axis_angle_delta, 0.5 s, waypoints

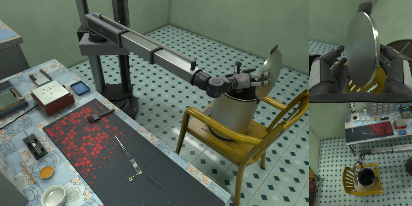R 698 888 887, -34 94 2, 86 30 42, 78, tips 18 -46 147, 18 48 147, -18 46 147, -18 -46 147. Camera 1501 386 1457, -74 1 -68, 1 100 0

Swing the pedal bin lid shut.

position: -5.0 -3.2 -0.1; rotation: 0.25 -0.91 -0.33 21.4; gripper: 7.6; thumb: 0.0 0.0 0.0; index: 0.0 -0.2 -0.1; middle: 0.0 0.0 0.0; ring: 0.0 0.0 0.0
